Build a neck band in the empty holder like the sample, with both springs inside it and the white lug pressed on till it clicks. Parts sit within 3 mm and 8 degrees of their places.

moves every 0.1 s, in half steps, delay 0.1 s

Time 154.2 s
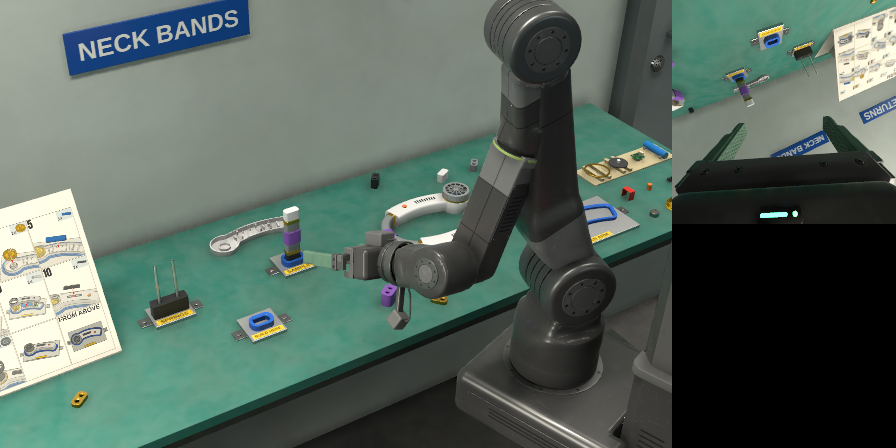C535 R502738567432535565426468441110e567632543

hold
B498501495
B493503481
B486506463
B479508447
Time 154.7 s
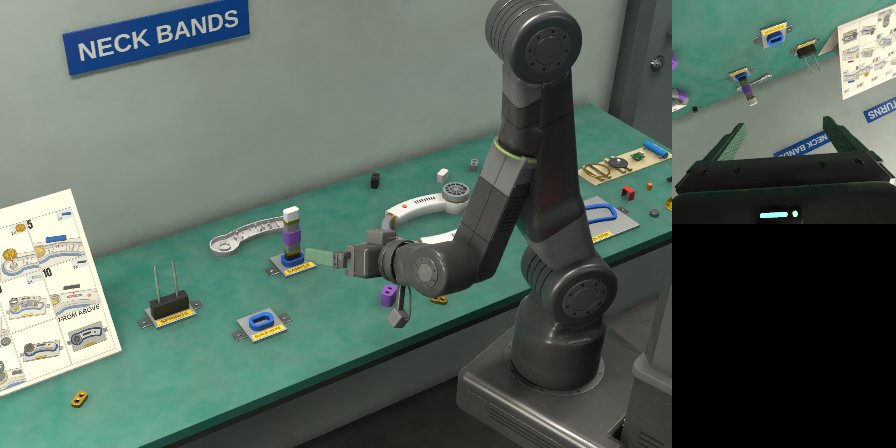C535 R504738570436535569423468445110e569632542

B475510438
B475511435
B477510438
R499500502 B480508448
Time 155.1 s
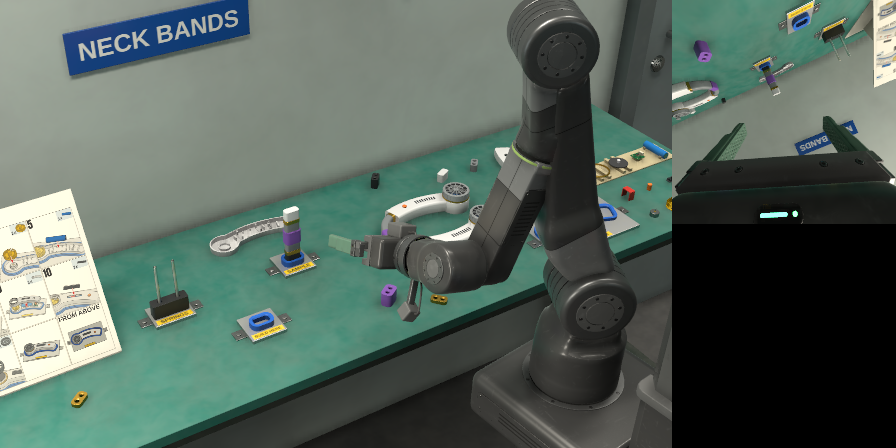C535 R516738577450535579414468460110e574632539

B485506462
B493503481
hold
hold
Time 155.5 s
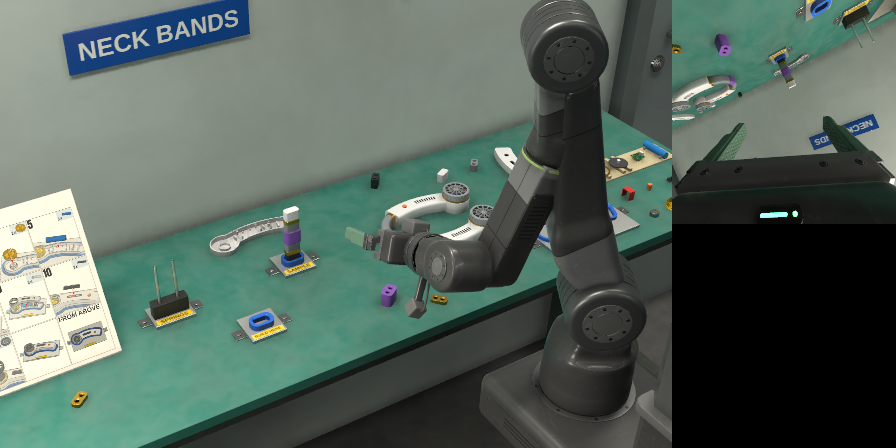C535 R521738580456535583412468466110e576632537

hold
hold
hold
R500500504499502502500
R496498514498508505500
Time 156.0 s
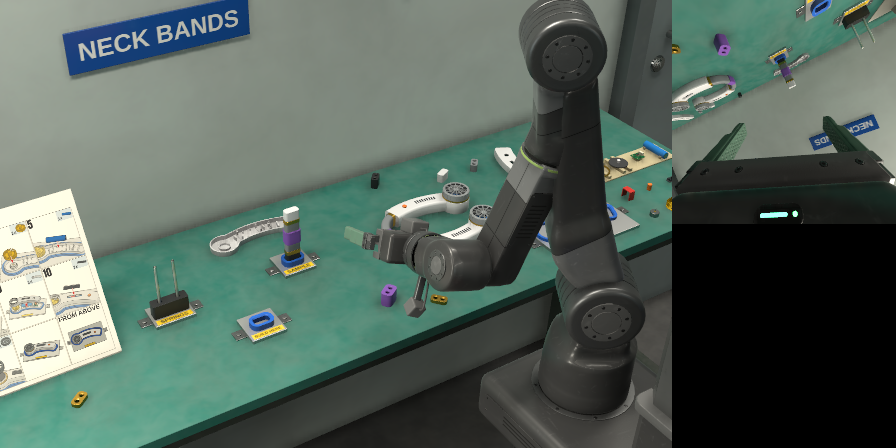C535 R521738580456535583412468466110e576632537

R489496530492518512500
R483492547488528521500
R481492568484538530500
R480490585483550538500
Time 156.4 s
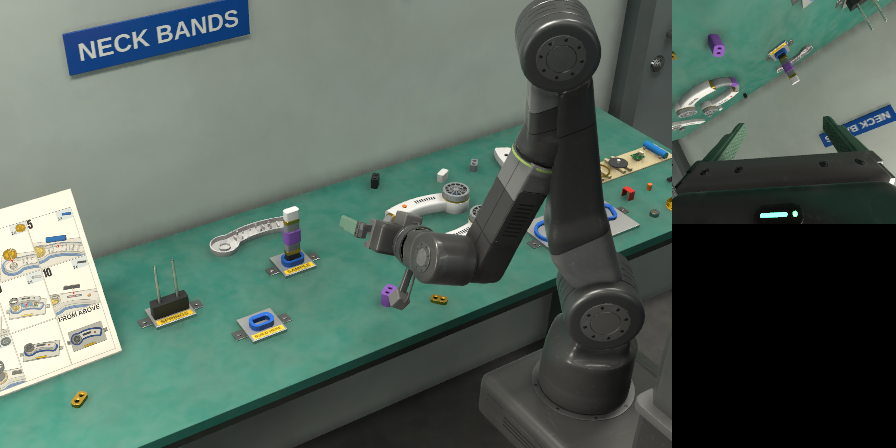C535 R519737586463535586412458479110e574633539

R480490600481558548500
R483490613479566556500
R490492627479572563500
R497494634480578570500
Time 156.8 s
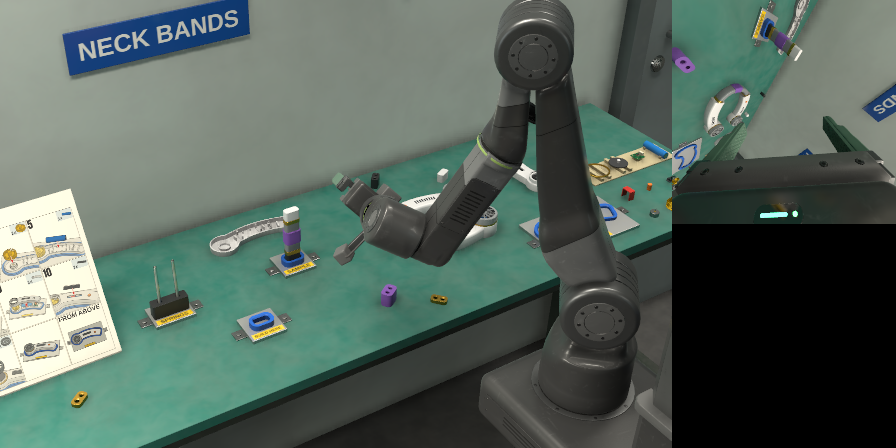C535 R514735610491540591436427526110e566636547

R506494640482582575500
R511496643485584579500
R517498643488586582500
R524498644492586582500
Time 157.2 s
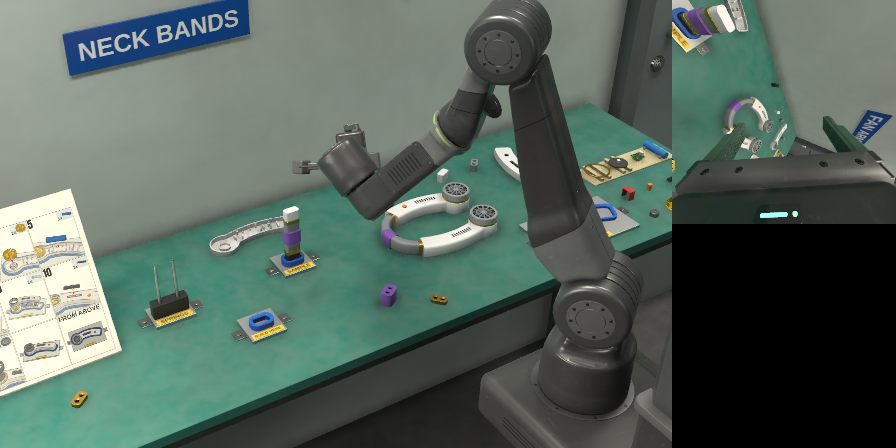C535 R515734640517555582508416554110e560640560

R528498639497582582500
R530496634497578580500
R534492626500574574500
R533490618502568569500
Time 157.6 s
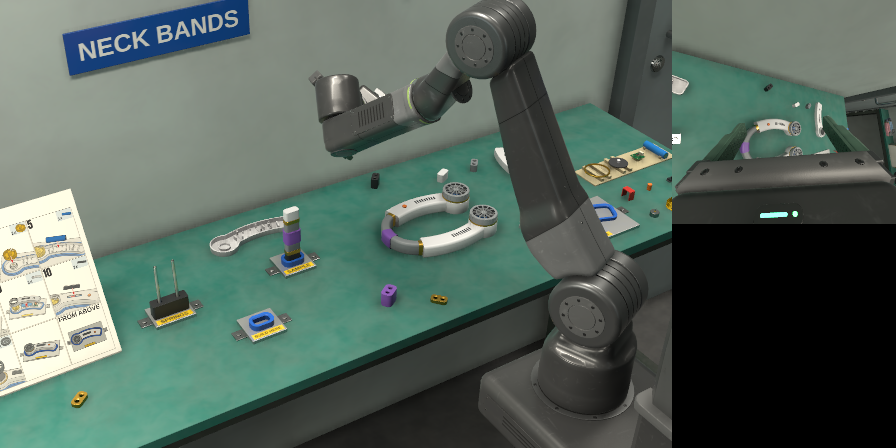C535 R521734669525571566578445530110e559646575

R534488607503558563500
R531488593504550554500
R530486577504542545500
R524488559504532535500
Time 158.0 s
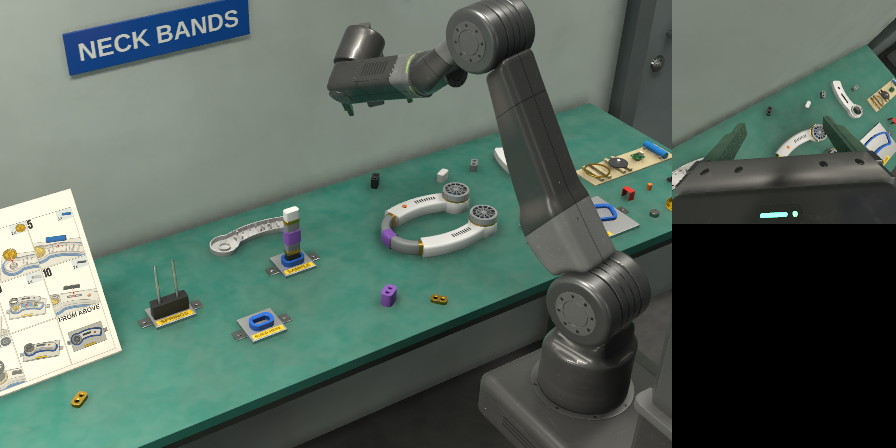C535 R527732691518579558598484492110e562650586

R516488542502522525500
R509494524502512514500
hold
hold
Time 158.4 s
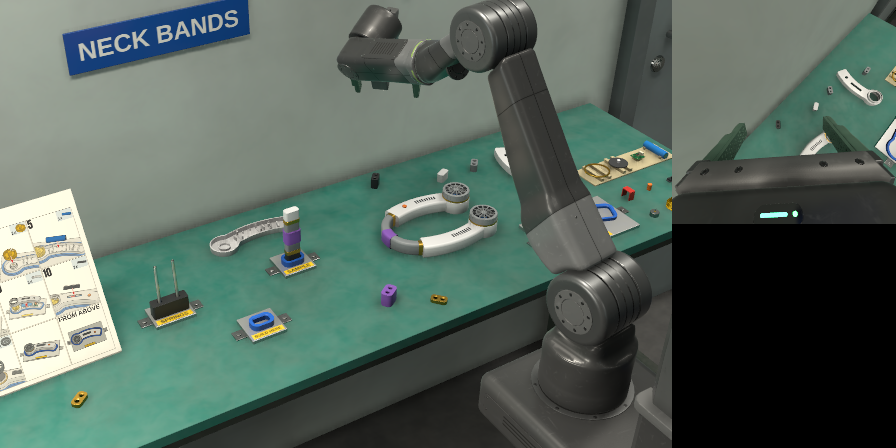C535 R530731699513581557597500477110e563652589

hold
R501498498500500500500
hold
R501504498e499508502
R502514496e499518502
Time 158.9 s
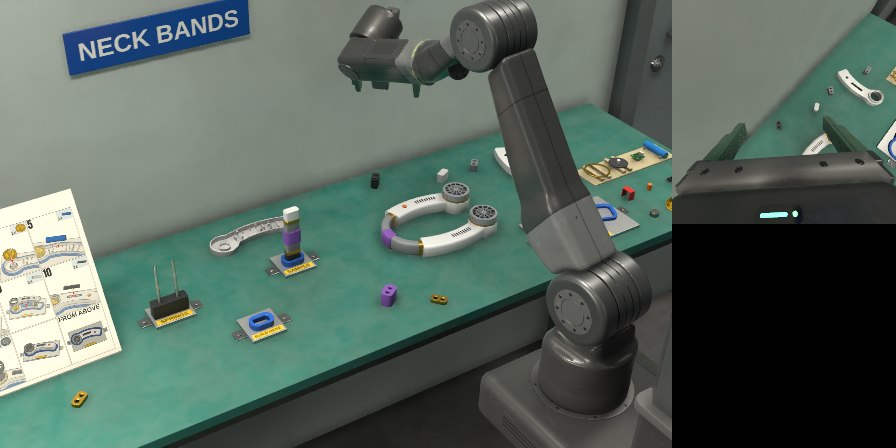C535 R530731699513581557597500477110e563652589

R501528498e499530502
R503538499e499538502
R503546499e498544504
R501548498e498546504
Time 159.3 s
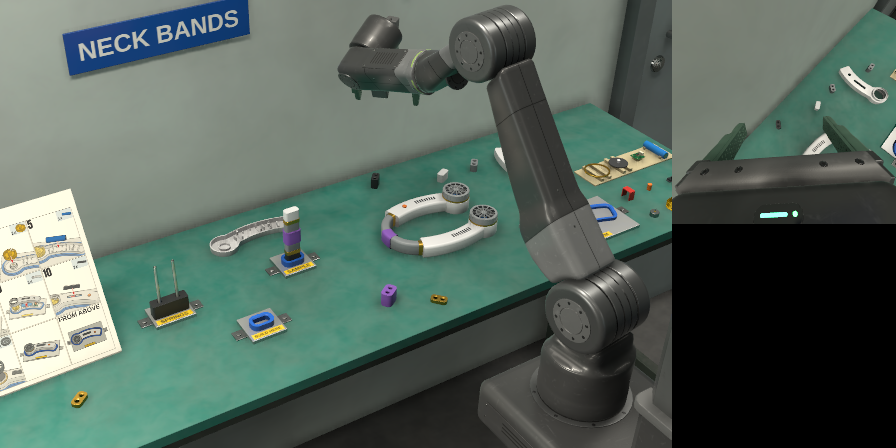C535 R530738699513581557597500477110e563659590

R501546498e497546503
R501542498e499544502
R501540498e499544502
R501540498e499544502
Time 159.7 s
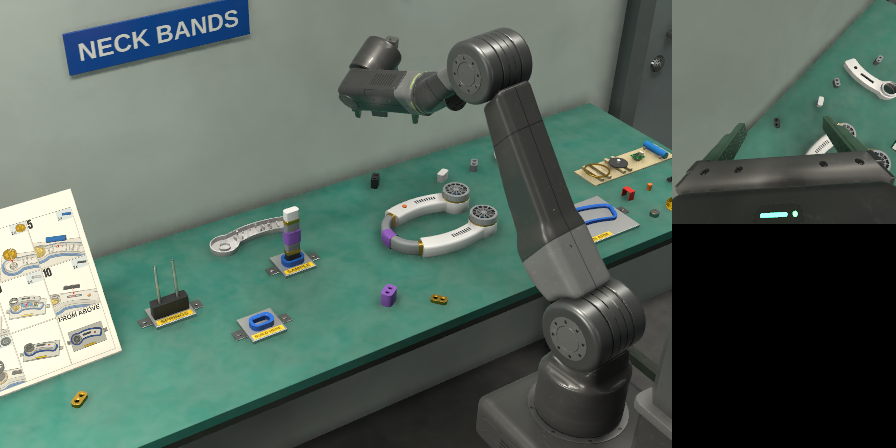C535 R530748699513581557597500477110e563669590

R501538498e500544500
R503540499e500544500
R503540499e499544502
R501542498e499544502
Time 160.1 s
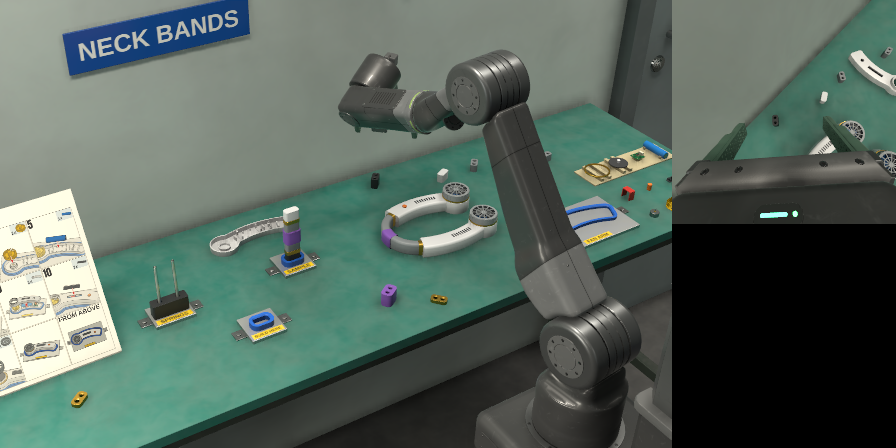C535 R530757699513581557597500477110e563678590

R501542498e499544502
R501540498e499544502
R501540498e499544502
R501540498e499544502
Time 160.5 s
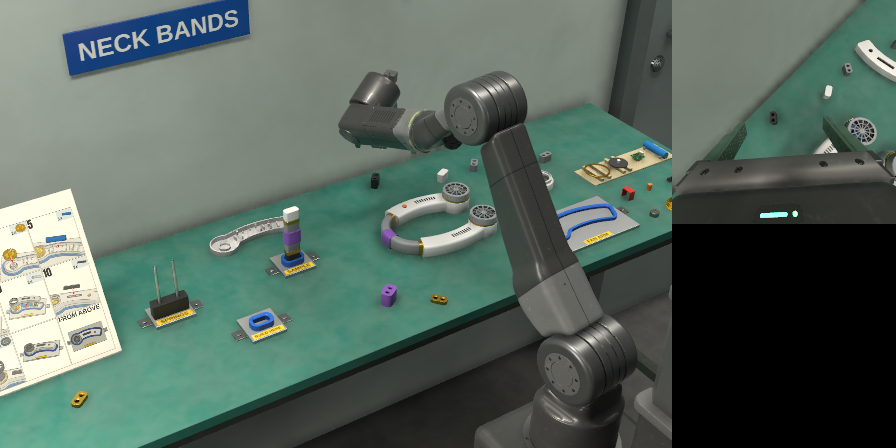C535 R530765699513581557597500477110e563685590

R501540498e499544502
R503538499e500542500
R501530498e501540498
R501518498e501530498
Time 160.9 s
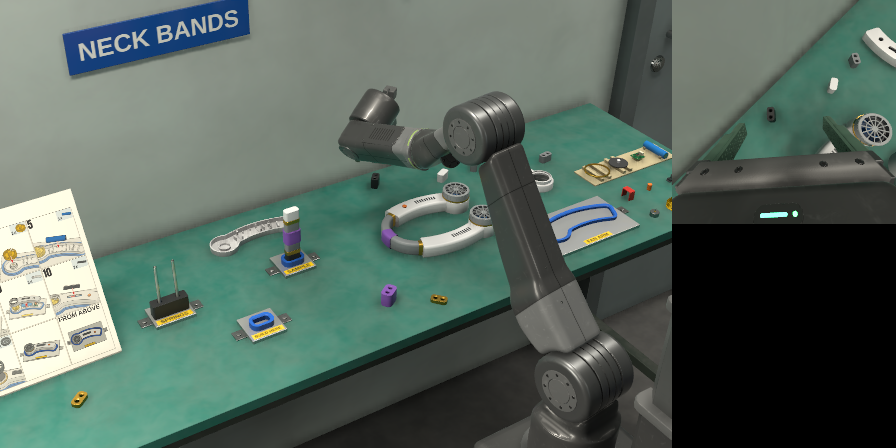C535 R530775699513581557597500477110e563696590

R501506498
hold
hold
hold
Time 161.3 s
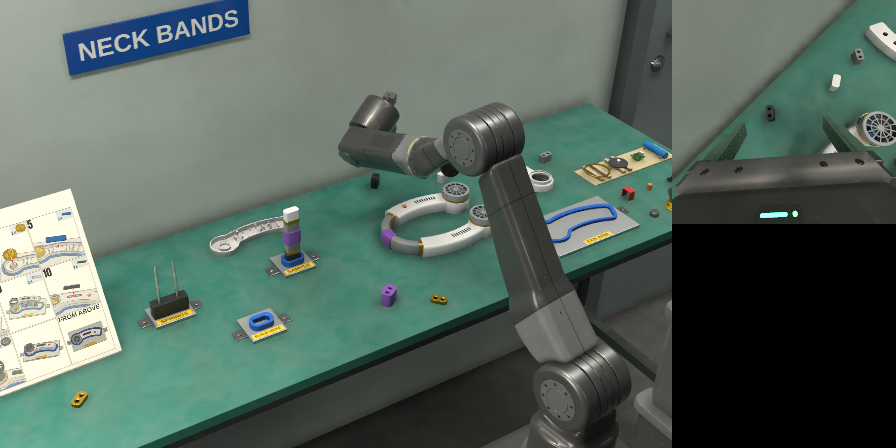C535 R530776699513581558597500477110e563697589

hold
R494504513500500500460
R486508527500500500460
R482512531500500500460
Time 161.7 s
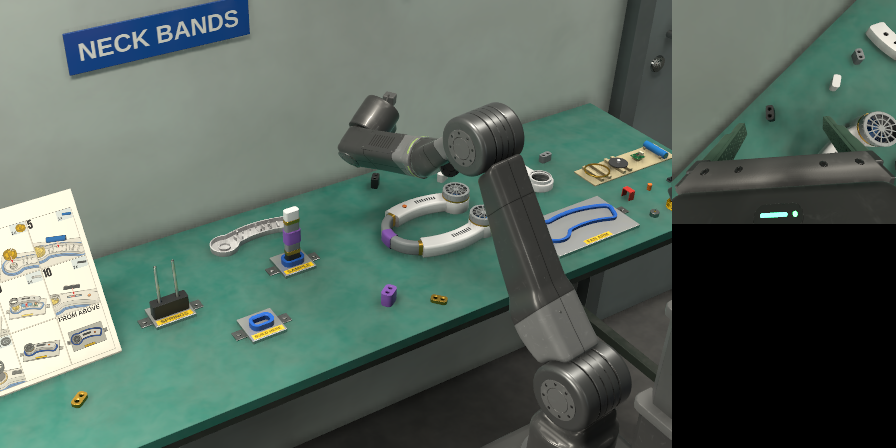C535 R529777701513581557597500477109e561700592

R483510529500500500460
R488506523500500500460
R491504516500500500476
R495502511
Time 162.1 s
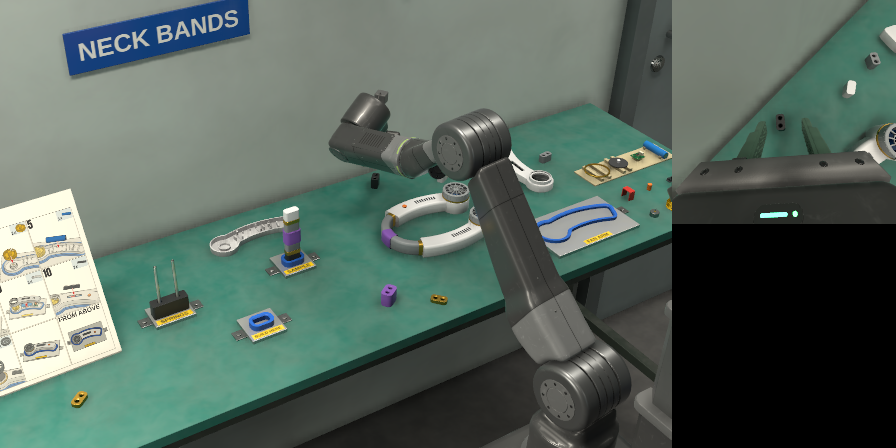C535 R526779707514581557597500477036e559704596

R497500507
hold
hold
hold
